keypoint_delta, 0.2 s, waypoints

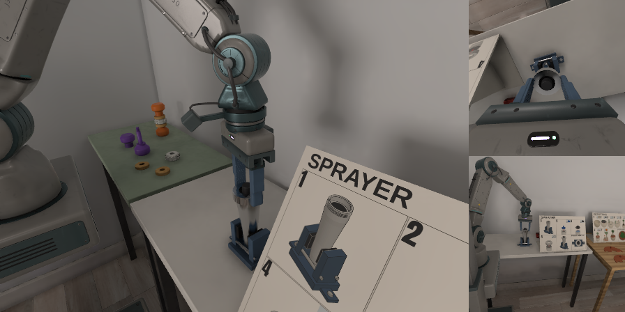R 8 262 422, -1 100 0, -40 0 92, 55. Base. Camera 411, -3 42 91, 100 6 0

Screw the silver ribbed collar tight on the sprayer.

R500500500485500511515500489 B500500500
